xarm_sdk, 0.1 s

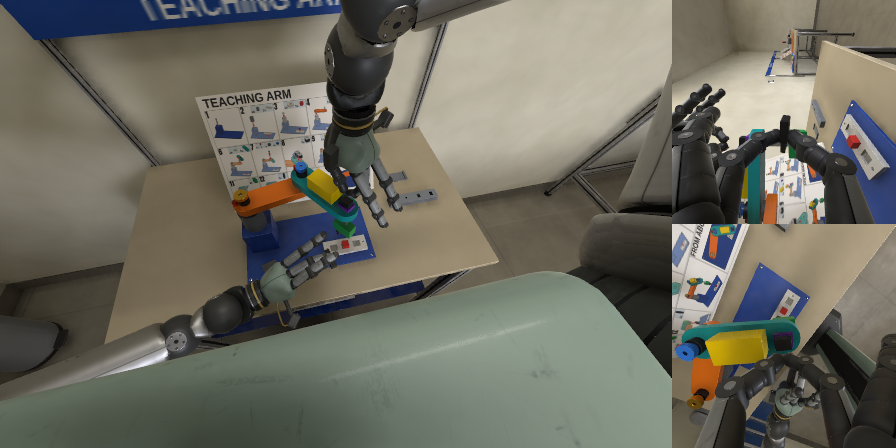R 404 -101 1118, 0 2 -100, -81 -59 -1, 0, tips 0 -8 145, 23 102 129, 0 6 147, -23 102 129. L 317 -38 990, 28 -96 0, 7 2 -100, 3, tips 0 12 145, 23 -78 145, 0 -9 146, -23 -83 143. Base. Camera 119 -14 1486, 49 -11 -86, -22 -98 0
right.set_servo_cartesian([404.0, -101.0, 1118.4, -179.6, 0.9, -54.2])
right.set_gripper_position(0)
right.move_thumb(0.0, -8.4, 144.9)
right.move_index(23.0, 102.2, 129.5)
right.move_middle(0.0, 6.2, 146.9)
right.move_ring(-23.0, 102.3, 129.5)
left.set_servo_cartesian([317.4, -37.5, 989.7, -90.1, 4.0, -163.9])
left.set_gripper_position(23)
left.move_thumb(0.0, 11.8, 145.0)
left.move_index(23.0, -77.8, 144.7)
left.move_middle(0.0, -9.4, 146.4)
left.move_ring(-23.0, -83.5, 143.4)
base.move(0.0, 0.0, 0.0)

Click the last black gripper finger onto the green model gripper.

right.set_servo_cartesian([404.0, -101.2, 1118.5, -179.6, 0.9, -54.1])
right.move_thumb(0.0, -6.4, 144.5)
right.move_index(23.0, 96.0, 134.7)
right.move_middle(0.0, 0.0, 144.6)
right.move_ring(-23.0, 97.8, 133.0)
left.set_servo_cartesian([318.5, -44.0, 977.3, -90.0, -11.0, -157.6])
left.set_gripper_position(0)
left.move_thumb(0.0, -1.7, 139.2)
left.move_index(23.0, -77.8, 144.6)
left.move_middle(0.0, 9.5, 136.8)
left.move_ring(-23.0, -88.1, 139.3)
